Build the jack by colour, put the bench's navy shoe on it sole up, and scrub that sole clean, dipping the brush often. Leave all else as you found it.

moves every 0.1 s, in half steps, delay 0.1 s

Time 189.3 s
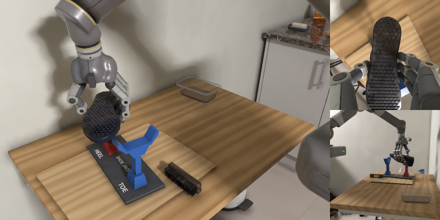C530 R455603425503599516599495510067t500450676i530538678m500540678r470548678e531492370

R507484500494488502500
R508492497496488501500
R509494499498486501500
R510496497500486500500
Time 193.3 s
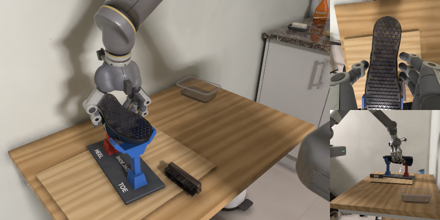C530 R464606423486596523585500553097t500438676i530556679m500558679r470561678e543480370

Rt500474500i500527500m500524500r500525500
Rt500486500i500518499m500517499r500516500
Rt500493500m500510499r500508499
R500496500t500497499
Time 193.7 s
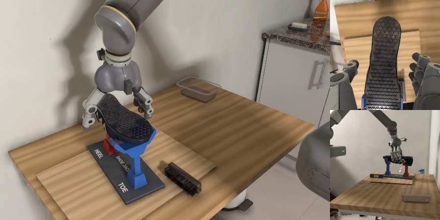C530 R464606423486596523585500553142t500416676i530582678m500582678r470583678e543480370

R500478500
R500454500t500499500
R503428498501498502500
R506412498501494502500
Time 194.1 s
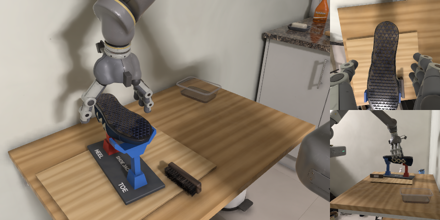C530 R464597423485596523584500554145t500414676i530583678m500583678r470583678e548476369

R519422496501482504500
R534442495500470510500
R541458492499466513500
R541464492501466512500
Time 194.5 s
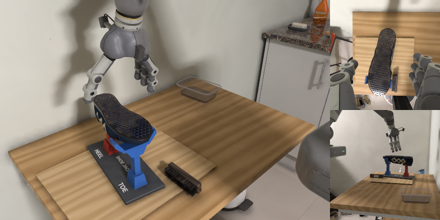C530 R470583421474595519572505569145t500414676i530583678m500583678r470583678e564467370

R540466491501464512500
R539466492498464511500
R540470493498464511500
R540476493501464512500
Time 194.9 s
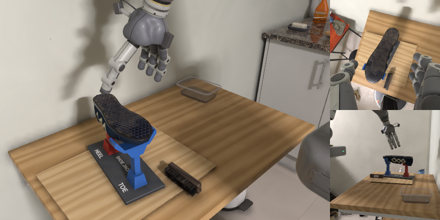C530 R478575419462592511550511586145t500414676i530583678m500583678r470583678e579461371

R539488492501464512500
R539498492499464513500
R540508493499466513500
R540518493499466513500
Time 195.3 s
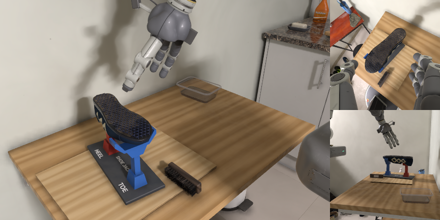C530 R487574417451587500524513596145t500414676i530583678m500583678r470583678e589459371

R539526492501466512500e513500518
R537532493501466512500e507502527
R542546494501460514500
R544552493502460516500
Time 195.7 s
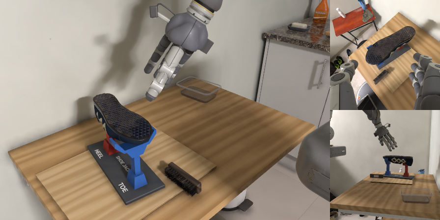C530 R495581415445583488499514599145t500414676i530583678m500583678r470583678e590460376

R542558494502462516500
R541562492502462516500
R540570493501464514500
R540576493502464513500
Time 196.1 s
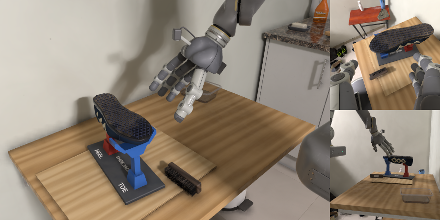C530 R504595413441576473470511595145t500414676i530583678m500583678r470583678e586463389

R540580493502464513500
R540584493501466514500
R540586493501466514500
R537584493502466513500
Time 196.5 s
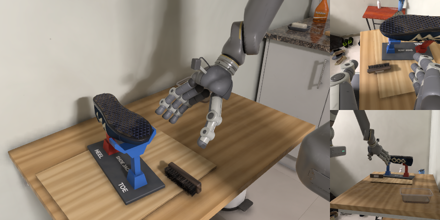C530 R512613411442570458445505583145t500414676i530583678m500583678r470583678e581475411

R530570493503472510500
R524554495503480508500
R515532497501490504500
hold
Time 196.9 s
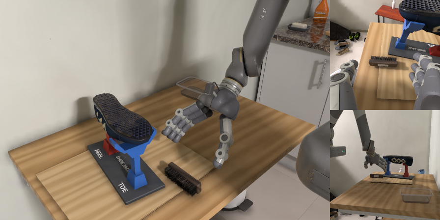C530 R517625410445567449432500573145t500414676i530583678m500583678r470583678e580485425

hold
R500500500502500499500
R500500500
Ri500496500r500495500
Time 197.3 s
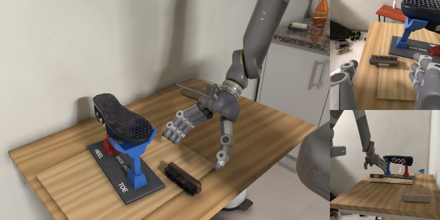C530 R518625410445567450432500573145t500414676i530583678m500583678r470583678e580485425

Ri500486503r500485503
Ri500485503r500485503
Ri500485503r500485503
Ri500485502r500485502
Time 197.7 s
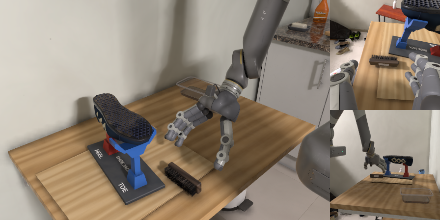C530 R518625410445567450432500573145t500414676i530568681m500583678r470568681e580485425

Ri500485501r500485501
Ri500485501r500485501
Ri500485500r500485500
Ri500485499r500485499
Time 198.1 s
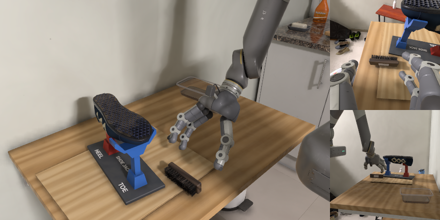C530 R518625410445567450432500573145t500414676i530549682m500583678r470549682e580485425

Ri500485499r500485499
Ri500485498r500485498
Ri500485497r500485497
Ri500485497r500485497
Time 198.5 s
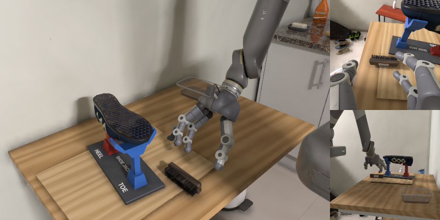C530 R518625410445567450432500573145t500414676i530531680m500583678r470531680e580485425

Ri500496498r500496498
Ri500486496r500487496
Ri500486495r500486495
Ri500486495r500486495
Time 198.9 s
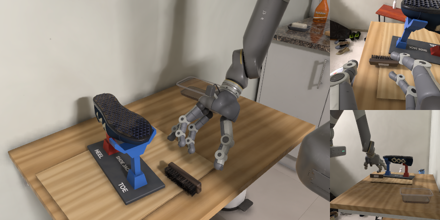C530 R518625410445567450432500573145t500414676i530516676m500583678r470516675e580485425

Ri500487494r500487494
Ri500487494r500487494
Ri500487493r500487493
Ri500488493r500488493
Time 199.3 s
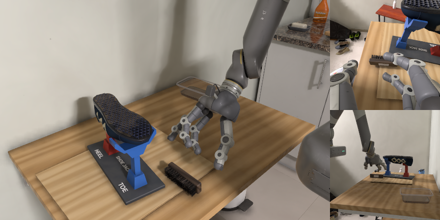C530 R518625410445567450432500573145t500414676i530500668m500583678r470500668e580485425

Ri500488492r500488492
Ri500489492r500489492
Ri500489491r500489491
Ri500490491r500490491
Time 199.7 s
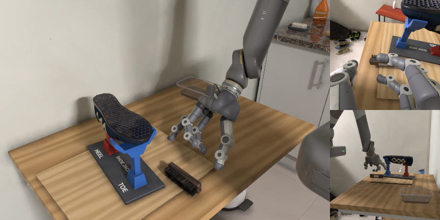C530 R518625410445567450432500573145t500414676i530486659m500583678r470486658e580485425

Ri500490491r500490491
Ri500500497r500500497
Ri500496493r500495493
Ri500496493r500496493
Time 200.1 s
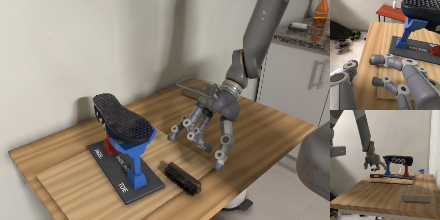C530 R518625410445567450432500573145t500414676i530480650m500583678r470480650e580485425

Ri500495493r500495493
Ri500497494r500497494
Ri500498495r500498495
Ri500499495r500499495
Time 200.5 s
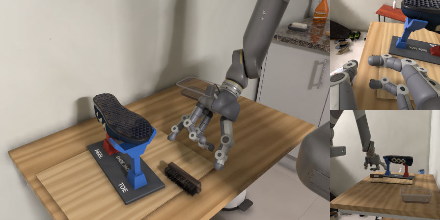C530 R518625410445567450432500573145t500414676i530475642m500583678r470474642e580485425

Ri500499495r500499495
Ri500499495r500499495
Ri500499495r500500495
Ri500500495r500500495
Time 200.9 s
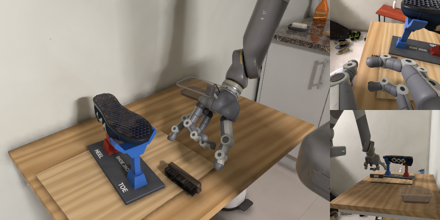C530 R518625410445567450432500573145t500414676i530473636m500583678r470473635e580485425

Ri500500495r500500495
Ri500500495r500500495
R500502500i500500495r500500495
R495518494i500500495r500500495
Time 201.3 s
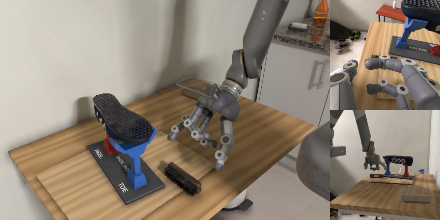C530 R518625410445567450432500573145t500414676i530473629m500583678r470474629e580485425

R487538485500504500500i500500495r500500495
R480556480500506500500i500500495r500500495
R478566477500506500500i500501496r500501496
R480560480i500501496r500501496
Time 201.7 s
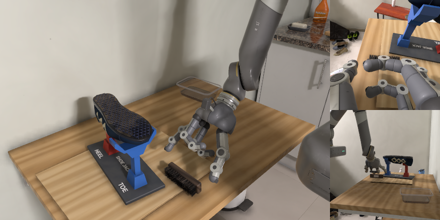C530 R514637406444567451434500575145t500414676i530474623m500583678r470474623e577495432

R488548487i500501496r500501496
R494528495
R499510498502502499500
hold
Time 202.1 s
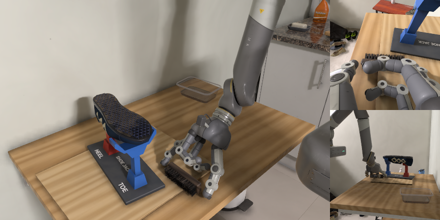C530 R512644404444567452435500576144t500415676i530475619m500583678r470475619e575501437

hold
Rt500502499m500495500
Rt500504501m500485503
Rt500523507m500485503
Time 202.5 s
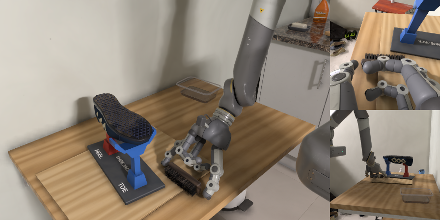C530 R512644404444567452435500576137t500417676i530475619m500577679r470475619e575501437

Rt500523506m500485503
Rt500524505m500485502
Rt500524503m500485501
Rt500524503
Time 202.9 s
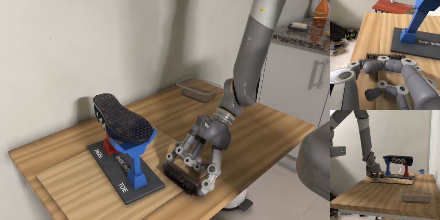C530 R512644404444567452435500576113t500434682i530475619m500570681r470475619e575501436

Rt500521503m500482502
Rt500518502m500478502
Rt500516501m500476502
hold
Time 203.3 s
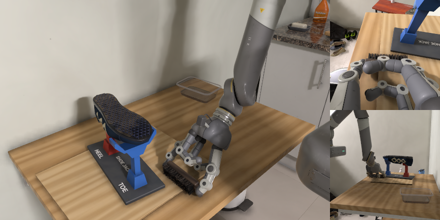C530 R512644404444567452435500576112t500438683i530475619m500573680r470475619e575501436

hold
R504476505
R510452510
R520432520505500496500
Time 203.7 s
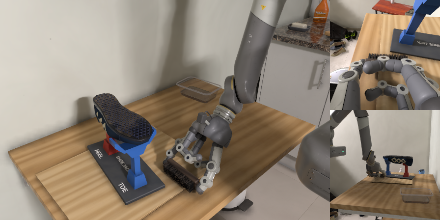C530 R513638405444567452435500576112t500438683i530475619m500573680r470475619e576496433

R528424532510498490500
R533424545516498481500
R539430553522498476500
R541432559526496474500
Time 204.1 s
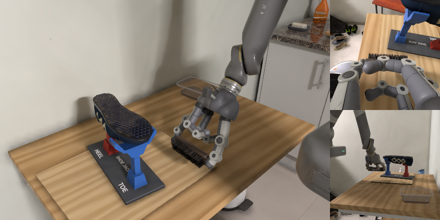C530 R520623415453579461435498576112t500438683i530475619m500573680r470475619e579477414

R541434559524496472500
R539436561524498472500
R539440561526496474500
R539450561526496474500
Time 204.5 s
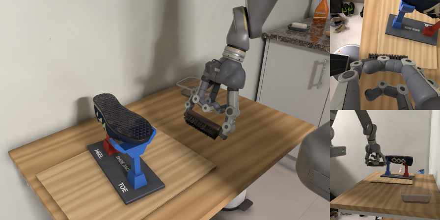C530 R530609428470592476432497574112t500438683i530475619m500573680r470475619e583466394

R539460561524498472500
R541474559524498472500
R541484559526496474500
R539496561527496473500
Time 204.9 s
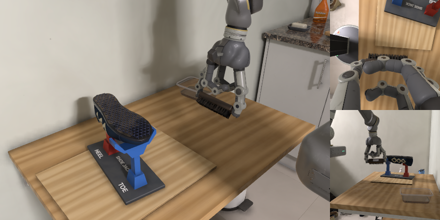C530 R539603441489599493430497572112t500438683i530475619m500573680r470475619e583463387

R540508562527498473500
R539522561527498473500
R541534559527496473500
R539546561526496474500
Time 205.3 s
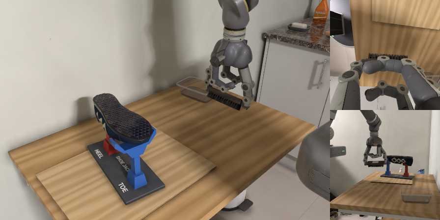C530 R549607455508599513428497570112t500438683i530475619m500573680r470475619e577466388

R539556561526498474500
R540564558527498473500
R540570558527496473500
R538572559527496473500
